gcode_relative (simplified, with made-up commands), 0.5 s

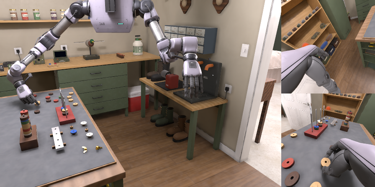R 295 -484 45, -25 35 -90, 86 50 -5, 13, tips 14 26 124, 22 65 126, 5 44 70, -11 40 61, -27 38 56. L 592 425 254, 0 0 -100, -100 0 0, 96, tips 15 12 123, 26 -105 124, 5 -106 125, -16 -106 122, -40 -102 103. Base. Camera 1496 253 584, -93 -4 -36, -5 100 0

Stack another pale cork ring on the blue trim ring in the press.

T1 G91 G1 X38.1 Y66.8 Z62.8 A0.0 B0.0 C0.0 S0.0
T1 M100 (middle) 0.0 0.1 -3.8
T1 M100 (ring) -0.1 1.1 -2.8
T1 M100 (little) 0.0 1.0 -2.3
